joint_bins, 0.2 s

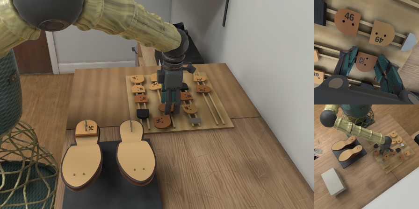R joints 125 18 48 100 -58 -59 50, 733 -5 35, 0 0 -100, 18 -98 0, 59. Torso joints 443. Base. Camera 694 -889 655, -1 82 -58, 100 3 3

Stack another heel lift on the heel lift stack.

128 128 128 128 128 128 128 92 128 128 128 128
